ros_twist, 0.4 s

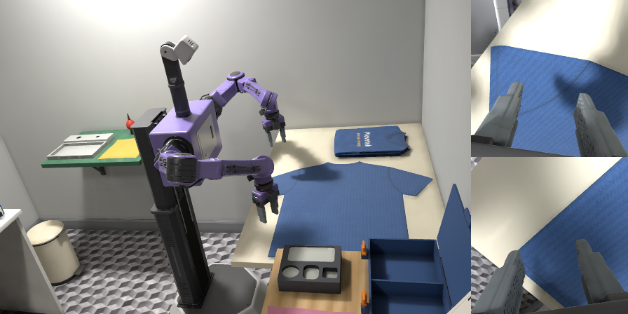R 402 -229 120, 0 0 -100, 54 84 0, 55. L 363 263 182, 6 -1 -100, 85 52 4, 55. Base. Camera 756 -1526 1068, -29 84 -45, 96 24 -17

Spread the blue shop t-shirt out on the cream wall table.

right_twist: {linear: {x: 0.021, y: -0.065, z: -0.059}, angular: {x: -0.01, y: -0.01, z: -0.24}}
right_gripper: {position: 0.052}
left_twist: {linear: {x: -0.049, y: -0.064, z: -0.123}, angular: {x: 0.04, y: 0.05, z: -0.59}}
left_gripper: {position: 0.052}
cmd_vel: {linear: {x: 0.000, y: 0.000}, angular: {z: 0.000}}
